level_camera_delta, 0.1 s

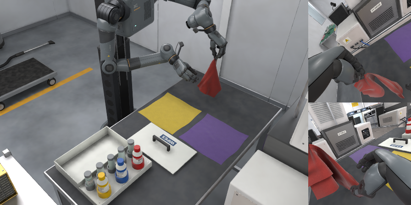R 228 904 1359, 82 56 -11, -9 -6 -99, 50, tips 17 14 123, 27 80 125, 6 80 125, -13 40 66. L 330 780 1359, 0 100 0, -82 0 58, 0, tips 15 -43 123, 24 -51 124, 6 -51 125, -14 -43 56. Base. Camera 1039, 0 63 78, 100 0 0

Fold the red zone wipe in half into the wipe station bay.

R505504501503507498498t500500500i500499500m500499500r500500500 L500500500t507469483i499513494m500516491r500500500 B500500500
